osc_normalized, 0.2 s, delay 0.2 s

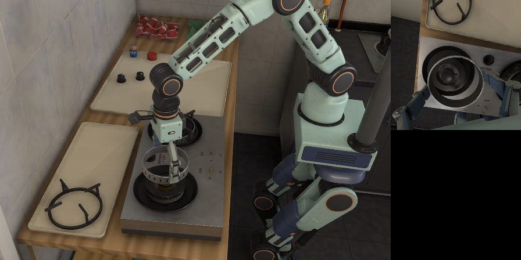R 481 289 961, 0 0 -100, 49 -87 0, 132. Base. Camera 312 1141 1785, 8 -78 -62, -99 -14 5

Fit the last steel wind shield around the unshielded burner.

[-0.007, 0.029, -0.047, 0.000, 0.000, 0.000, -0.82, 0.000, 0.000, 0.000]
